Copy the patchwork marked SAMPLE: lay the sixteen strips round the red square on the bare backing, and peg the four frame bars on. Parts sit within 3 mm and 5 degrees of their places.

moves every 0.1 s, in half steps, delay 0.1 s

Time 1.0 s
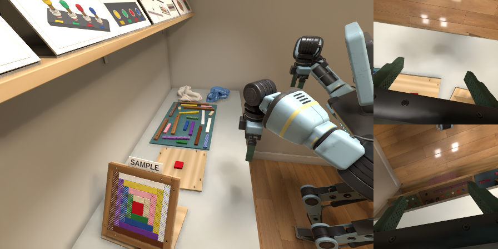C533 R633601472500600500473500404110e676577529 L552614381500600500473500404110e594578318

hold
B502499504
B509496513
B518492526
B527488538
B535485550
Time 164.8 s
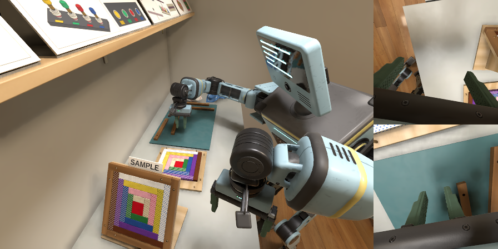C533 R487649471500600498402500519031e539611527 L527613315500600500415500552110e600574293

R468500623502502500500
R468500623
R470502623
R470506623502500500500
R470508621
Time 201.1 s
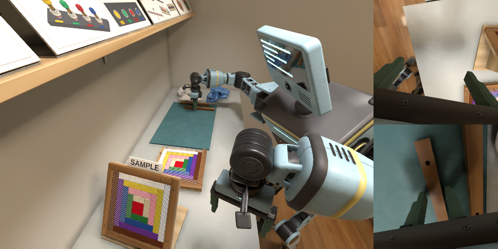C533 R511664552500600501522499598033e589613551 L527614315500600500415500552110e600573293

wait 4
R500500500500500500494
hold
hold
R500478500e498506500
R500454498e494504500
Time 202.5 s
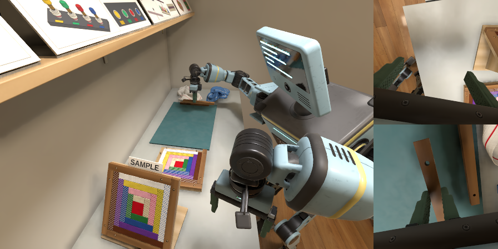C533 R509648544500600501533499594021e582611550 L527614315500600500415500552110e599574293

R461496388500540500500
R460502384500542500500
R460500382500542500500
R462500382498542500500
R462500382498542500500
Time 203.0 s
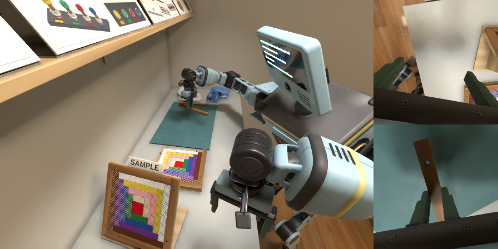C533 R499647516500600501563499578021e568611546 L527614315500600500415500552110e600574293

R460500382500542500500
R460500382500542500500
R462500382500542502500e419496444
R462498382500542502500e421488436
R460496384500542502500e423492428
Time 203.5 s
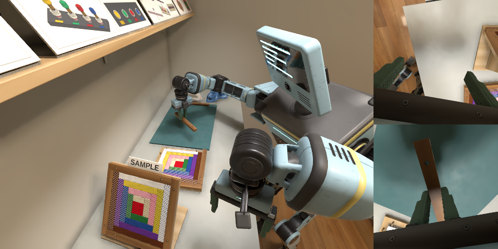C533 R489647484500600501588499547021e546611533 L527614315500600500415500552110e600574293

R460500384498542500500
R462500382498540500500
R462500382500540500500
R462500382500542502500
R462500384500540502500
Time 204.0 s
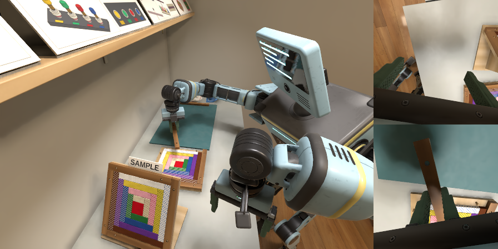C533 R478647452500600501599500510021e526610510 L527613315500600500415500552110e599574293

R463500388500534502500
R465498398500528502500
R474500425498516500500
R484500453498506500500
R493500480
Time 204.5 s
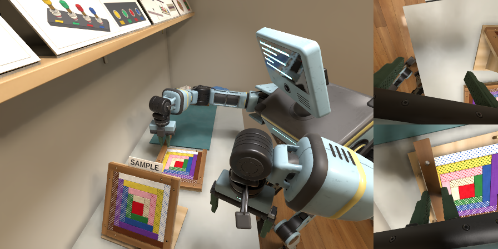C533 R469647423500600501598500482021e515608481 L527614315500600500415500552110e599574293

hold
hold
R484516497
R468532494
R462542492
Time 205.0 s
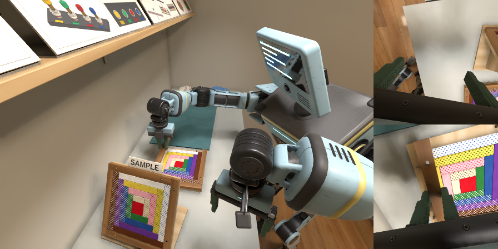C533 R467648421500600500598500481021e515608480 L527613315500600500415500552110e599574293

R462540492
R470532495
R482522495
R492514498
R498510500
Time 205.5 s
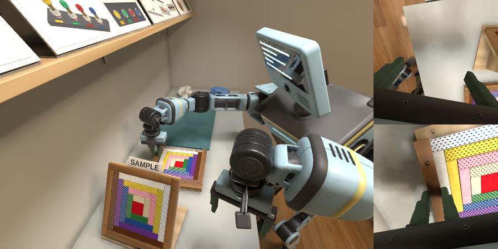C533 R459658419500600500598500481021e514612472 L527614315500600500415500552110e599574293

R500506500
hold
hold
hold
R500504500
R502506502
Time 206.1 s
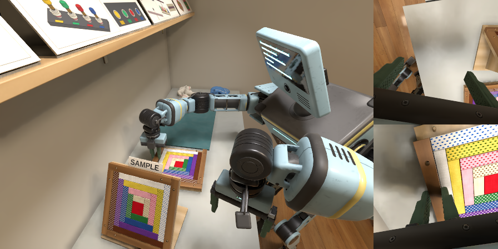C533 R459659419500600500598500482021e514612472 L527614315500600500415500552110e599574293

R502508502
R500508500
R498506500
R498506500
hold
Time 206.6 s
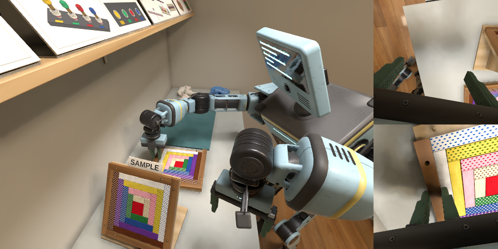C533 R459660419500600500598500482021e514613473 L527613315500600500415500552110e599574293

hold
hold
R500502500
R500506500
R500508500502500500500
R500506500504500500500
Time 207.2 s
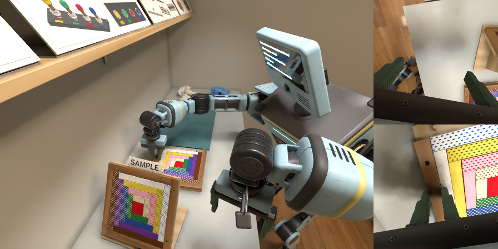C533 R459662419500600500598500482021e514614472 L527614315500600500415500552110e599574293

hold
hold
hold
R500500500500500498510
R500500500500500498506
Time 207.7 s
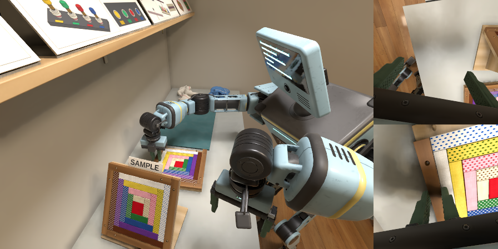C533 R459662419500600502598501482021e514614472 L527614315500600500415500552110e599574293

hold
hold
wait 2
R500484500
R502464504500498500500
R505446516500494502500
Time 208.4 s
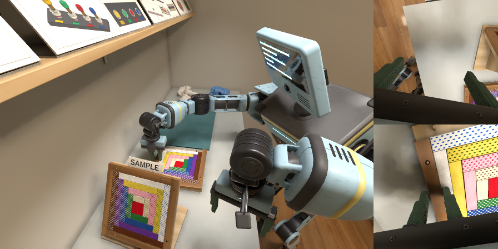C533 R459661419501600502598500482027e514613471 L527614315500600500415500552110e599574293

R510444537500488500506
R519456569500478500500
R527476597500470500500
R534490616500468498500e530498618
R536498622500466498500
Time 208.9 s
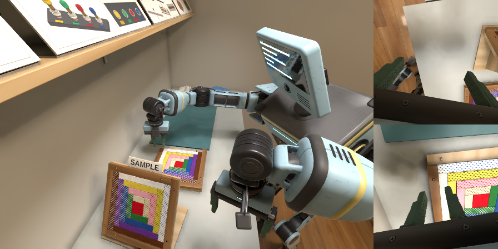C533 R463649433499600502600501497033e516609486 L527614315500600500415500552110e599574293

R536502624498464498500
R536504624498464498500
R536500624500466498500
R536500622500466498500
R536500622500466500500
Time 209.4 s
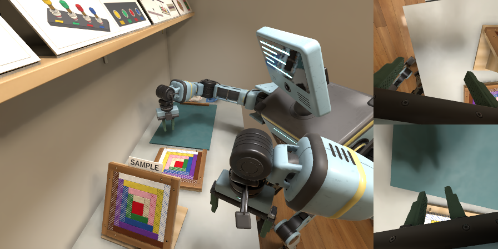C533 R472649466500600501596500529033e529611515 L527614315500600500415500552110e599574293

R536500622500466500500
R536500624500466498500
R536500622500466498500
R536502622500466498500
R536500622500464500500
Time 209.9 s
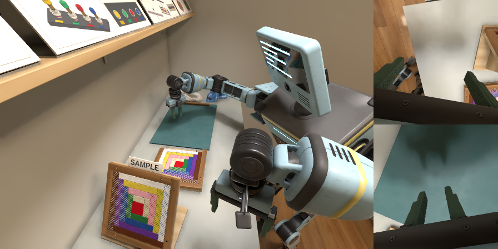C533 R482649500500600501581499558033e548612535 L527614315500600500415500552110e600574293

R536500622500464500500
R536500622500466500500
R536502624500466500500
R536502622500464500500
R536504622500464500500
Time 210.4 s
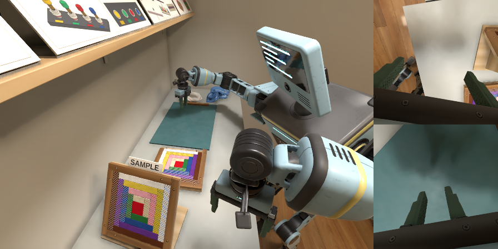C533 R493649537500600500555500583033e569611546 L527614315500600500415500552110e600574293

R534506622500466500500e533504512
R532510618500466500500e524510509
R531512606500466500500
R522508579502474500500
R514506549502484500500
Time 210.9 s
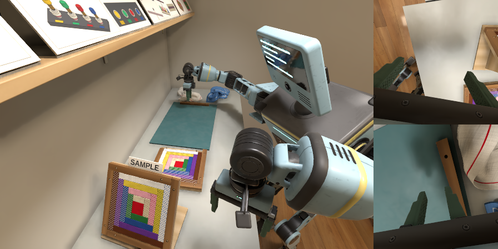C533 R502652568501600500527500596033e575612548 L527613315500600500415500552110e600574293

R505502520
R502500506500498500500
hold
hold
R500514498
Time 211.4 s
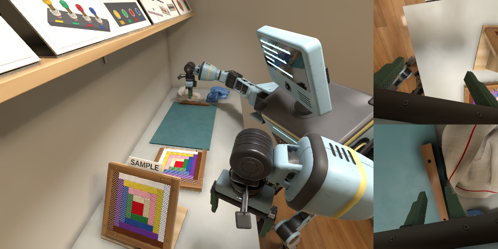C533 R503652572500600500522500598033e575612548 L527614315500600500415500552110e600574293

R502530498
R504536498
R504536498
R504532498500498500500
R502526498
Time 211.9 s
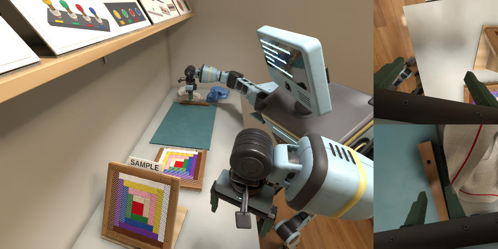C533 R504659572501600500522500597033e577612548 L527614315500600500415500552110e600574293

R500518498
R500514500
hold
R500504500
R500502500
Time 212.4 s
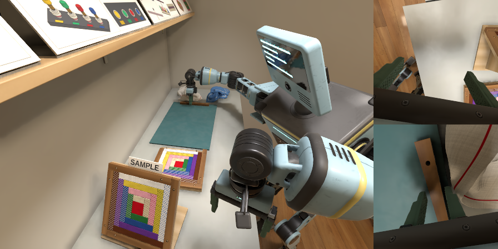C533 R504664572501600500521500598033e578612549 L527614315500600500415500552110e600574293

hold
hold
R500500500500500500484
hold
hold
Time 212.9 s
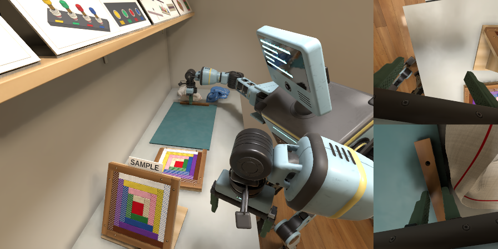C533 R504664572501600500521500598022e578612549 L527614315500600500415500552110e600574293

hold
hold
R500500500500500500494
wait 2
R500478500
R500452498
R498432490
R495426474
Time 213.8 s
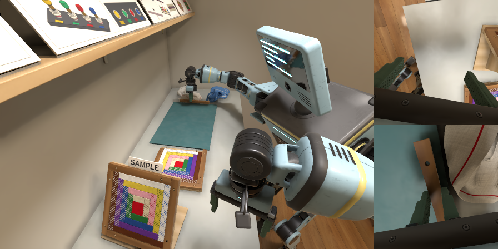C533 R504657571500600500521500598021e577612548 L527614315500600500415500552110e600574293

R489442443e490504498
R482468413
R479486391
R478496381
R474500375500498500500
